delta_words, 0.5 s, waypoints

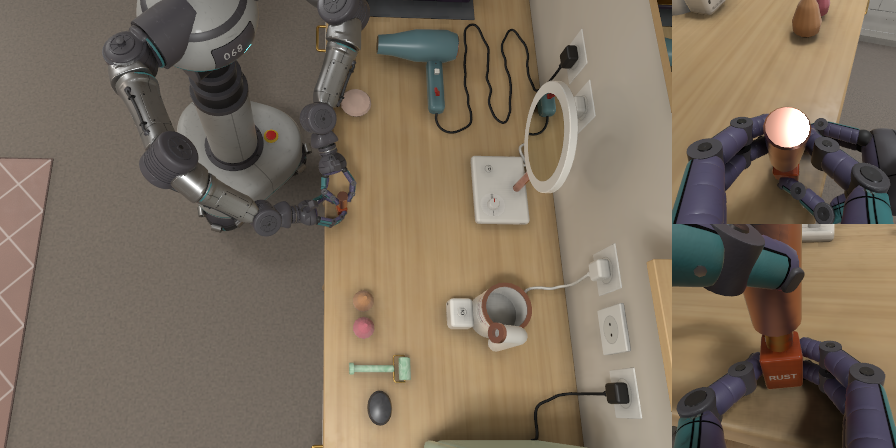R 67 1171 409, 93 29 23, 24 0 -97, 16, tips 0 -15 96, 8 12 96, -8 12 97. L 70 1111 412, 32 55 -77, -94 12 -31, 14, tips 0 14 96, 8 -10 96, -8 -11 97. Camera 1945, 5 95 30, 100 -5 0

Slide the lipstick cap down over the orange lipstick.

R right 0 tipaway 0 close 14t500518491i500486494m500486494 L right 1 down 2 tipleft 3 close 13t500487495i500509496m500512495
